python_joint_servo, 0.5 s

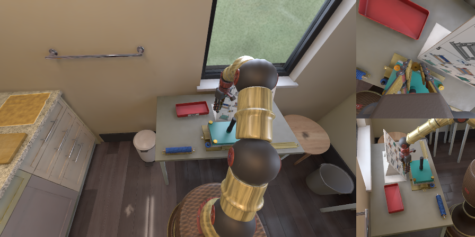R joints 25 30 28 73 -1 49 -43, 637 -285 160, 0 -1 -100, 31 -95 1, 23. Torso joints 267. Base. Camera 51 168 951, 58 -16 -80, -27 -96 0
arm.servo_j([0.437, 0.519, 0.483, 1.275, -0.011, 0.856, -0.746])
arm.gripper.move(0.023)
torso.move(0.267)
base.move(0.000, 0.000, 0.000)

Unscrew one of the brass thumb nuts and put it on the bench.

arm.servo_j([0.320, 0.609, 0.523, 1.247, -0.001, 0.754, -0.286])
arm.gripper.move(0.013)
